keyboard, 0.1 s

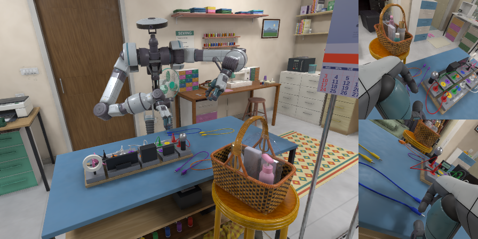R -108 552 1297, 3 99 -10, 25 -11 -96, 8, tips 24 38 134, 26 79 135, 9 54 93. L 150 301 1140, -65 75 10, -10 -21 97, 9, tips 24 -37 133, 26 -79 135, 9 -55 93. Base. Camera 576, -2 35 94, 100 4 0

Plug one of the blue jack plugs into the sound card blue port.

R> d1 f1 s4
